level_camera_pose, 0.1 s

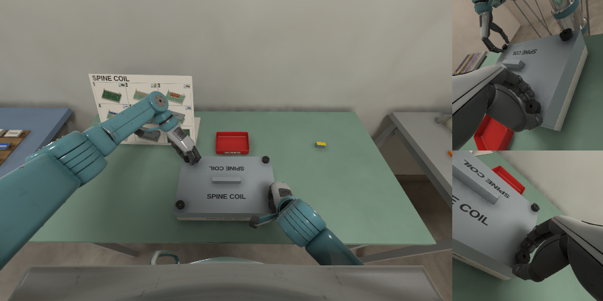R 148 562 205, 0 100 0, 17 0 98, 34, tips 15 22 125, 24 71 125, 6 71 125. L -145 563 383, 0 100 0, -85 0 53, 34, tips 15 -22 124, 24 -71 126, 6 -71 125. Base. Head 0 53. Camera 667, 0 80 60, 100 0 0
R537641301500600500517500598034t500500500i500500500m500500500 L464641346500600500415500553034t500500500i500500500m500500500 B500500500 E500500

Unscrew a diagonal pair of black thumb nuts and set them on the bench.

R537641301500600500517500598031t500503500i500498500m500498500 L464641346499600500415499553032t500498500i500503499m500503500
